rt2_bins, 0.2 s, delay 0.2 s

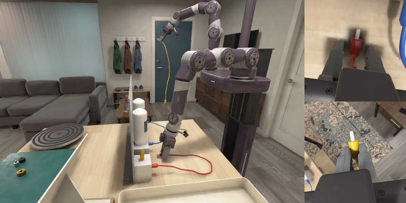R 398 -464 632, 56 -35 -75, -53 -85 0, 15. L 500 289 16, 24 -3 -97, -7 -100 1, 38. Base. Camera 632 938 540, -10 -94 -33, -99 11 -1

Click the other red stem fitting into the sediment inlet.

0 128 128 128 128 128 128 255 128 128 128 128 128 128 255 128 128 128
